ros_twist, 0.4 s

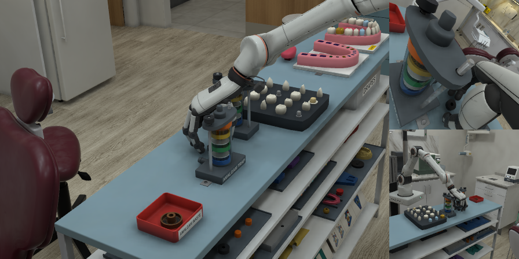R 732 -89 21, 0 0 -100, 98 18 0, 42, tips 21 35 176, 34 98 178, 9 98 177, -14 57 94, -30 56 85. Base. Camera 558 1311 802, 14 -88 -46, -99 -13 -5

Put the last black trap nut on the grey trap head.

twist: {linear: {x: 0.000, y: 0.000, z: 0.000}, angular: {x: 0.00, y: 0.00, z: 0.00}}
gripper: {position: 0.014}
thumb: {thumb_x: 0.000, thumb_y: 0.036, thumb_z: 0.000}
index: {index_x: -0.002, index_y: -0.043, index_z: 0.002}
middle: {middle_x: 0.000, middle_y: -0.039, middle_z: 0.000}
ring: {ring_x: 0.000, ring_y: 0.000, ring_z: 0.000}
little: {little_x: 0.000, little_y: 0.000, little_z: 0.000}
cmd_vel: {linear: {x: 0.000, y: 0.000}, angular: {z: 0.000}}
